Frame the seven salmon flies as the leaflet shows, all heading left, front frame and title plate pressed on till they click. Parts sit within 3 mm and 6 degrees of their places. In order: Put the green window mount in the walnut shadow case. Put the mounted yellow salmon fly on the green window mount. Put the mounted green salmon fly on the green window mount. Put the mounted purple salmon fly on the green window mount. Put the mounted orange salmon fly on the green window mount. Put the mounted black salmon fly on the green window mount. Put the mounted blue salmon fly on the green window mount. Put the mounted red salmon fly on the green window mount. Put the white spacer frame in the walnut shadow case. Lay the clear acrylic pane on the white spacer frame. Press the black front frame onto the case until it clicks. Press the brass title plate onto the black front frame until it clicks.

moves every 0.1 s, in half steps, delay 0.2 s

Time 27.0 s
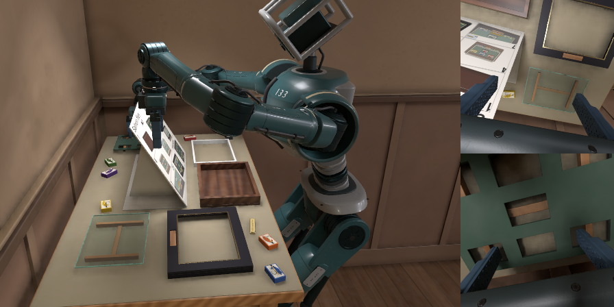C524 R415662649502600501401502486110e488594643 L457603497501600500511500401110e503564440

hold
R500500500500500500460 L498502498500498500460
R500500500500500500460 L492514485501486496460
R500500500500500500460 L481528471501472492460
R500500500500500500460 L469542456504456487460
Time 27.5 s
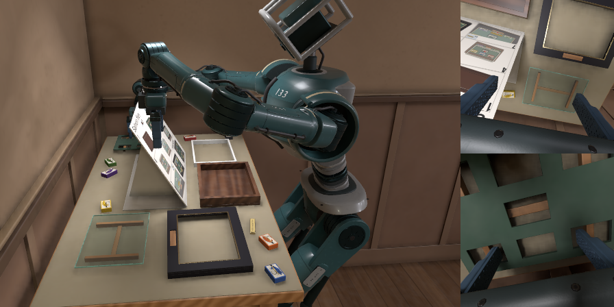C524 R415662649502600501401502486104e488594643 L457603497501600500511500401109e503564440

R500498500500500500490 L459552450506444487460
R500494500500500500490 L448558464508438487461
R500484500500500500490 L437556486508438487500
R500462502502498502500 L433558511510438486500
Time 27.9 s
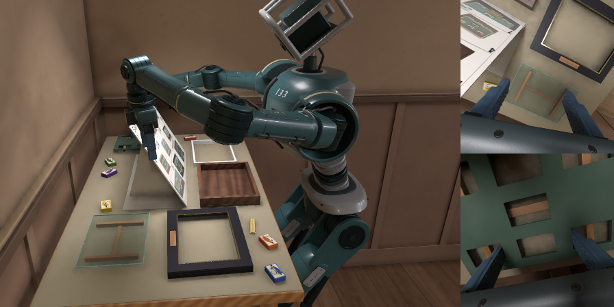C524 R415662649502600501401502486095e488594643 L451611489509600504541500409073e502569438

R503438506505498503500 L435556527513440490500
R511420508507498503500 L439558538513438492500
R520412509507498503500 L443558546513438492500
R524410512504500501500 L444558552515438493500
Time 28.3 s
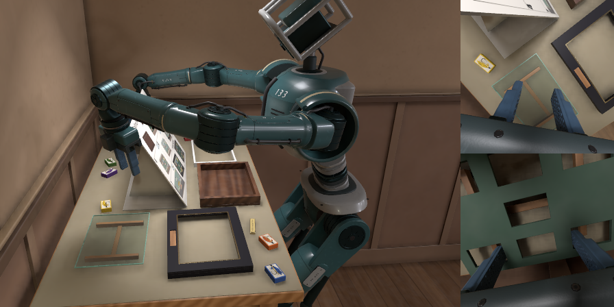C524 R415654650500600503401500485095e490590646 L437624489514597517577500437043e496576445

R529410514502504502500 L444558552518438497500
R532406511502504500500 L446560551518438499500
R536402512502506500500 L446564551516438501500
R539398514e531462519 L448570551517442503500e491536518
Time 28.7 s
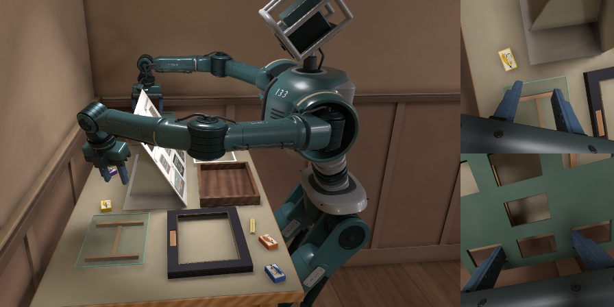C524 R420635653498600507401499486095e497582653 L425637499509594533598499478043e491585453

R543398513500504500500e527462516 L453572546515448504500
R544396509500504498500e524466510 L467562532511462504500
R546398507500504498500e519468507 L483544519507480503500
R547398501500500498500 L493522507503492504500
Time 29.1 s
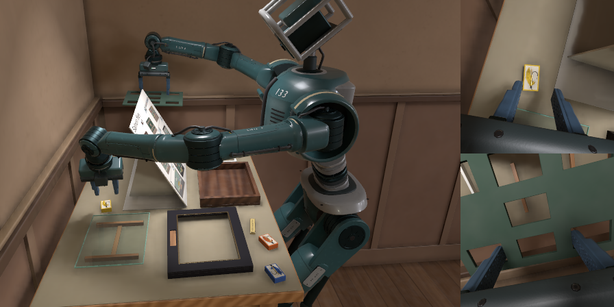C524 R428613656497600508401498489095e503574657 L415652509492590543598499521043e489593458

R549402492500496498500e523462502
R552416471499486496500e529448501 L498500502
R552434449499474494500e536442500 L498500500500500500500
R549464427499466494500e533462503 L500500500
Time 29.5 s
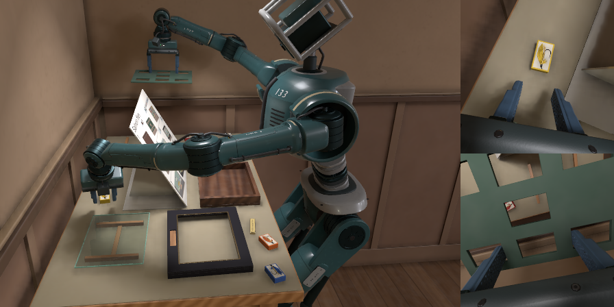C524 R440588655499600509401500488095e510564659 L412658512486588545595500530043e489597459

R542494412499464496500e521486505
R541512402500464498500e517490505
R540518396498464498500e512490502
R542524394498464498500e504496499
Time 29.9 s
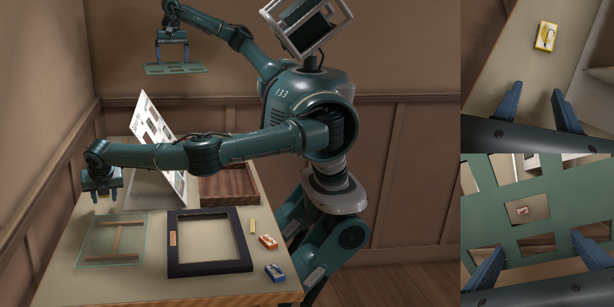C524 R449582642500600509405503468095e515559659 L412658512486588545595500530043e489597459

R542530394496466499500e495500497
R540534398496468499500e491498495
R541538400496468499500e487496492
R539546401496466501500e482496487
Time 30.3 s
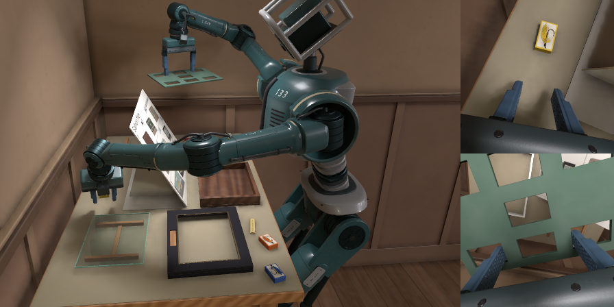C524 R458587621498600509417503445095e516558659 L412658512486588545595500530043e489597459

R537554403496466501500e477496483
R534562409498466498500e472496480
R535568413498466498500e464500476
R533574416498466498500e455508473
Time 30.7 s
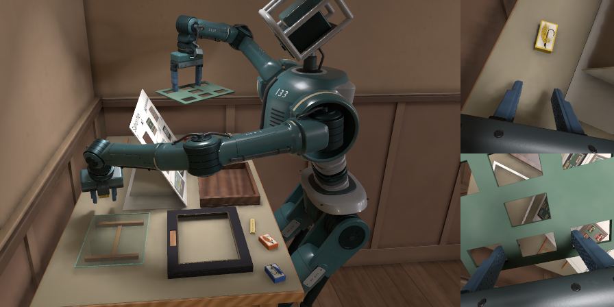C524 R467597600496600507433503426095e513556657 L412658512486588545595500530043e489597459

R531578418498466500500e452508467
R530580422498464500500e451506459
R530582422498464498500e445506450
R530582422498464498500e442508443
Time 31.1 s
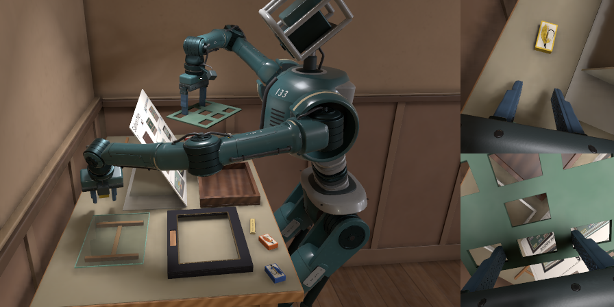C524 R474612583496600506453503412095e504557651 L412658512486588545595500530043e489597459

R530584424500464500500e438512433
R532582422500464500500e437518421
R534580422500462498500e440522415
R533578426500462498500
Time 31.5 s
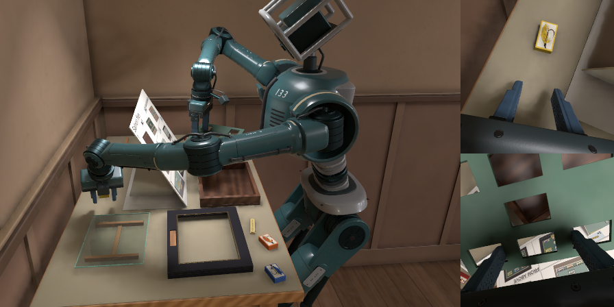C524 R481630567495600505478504402095e492558638 L412658512486588545595500530043e489597459

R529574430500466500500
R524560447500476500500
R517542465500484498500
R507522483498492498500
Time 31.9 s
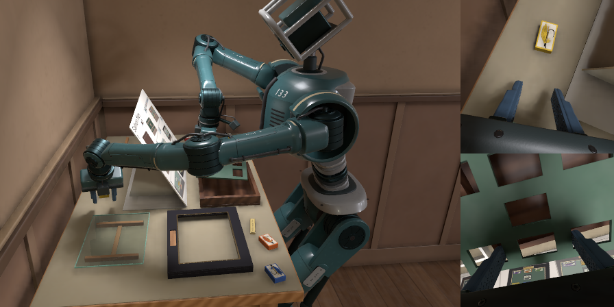C524 R487646552494600505505505400095e480563619 L412658512486588545595500530043e489597459

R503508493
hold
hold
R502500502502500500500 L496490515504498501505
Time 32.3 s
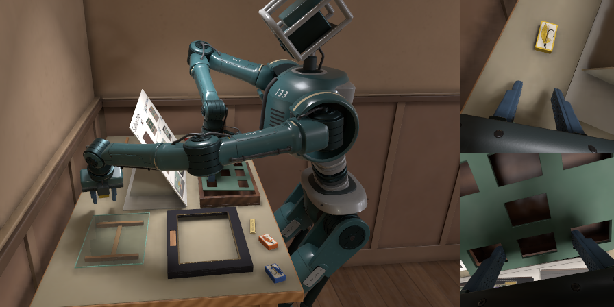C524 R490652548494600504513505401095e477567613 L412658512486588545595500530043e489597459

R502504502 L489482532509494503500
R502506502502500500500 L481482556515490506500
R500508500 L474492575522488509500
R500510500 L474502579522488509500
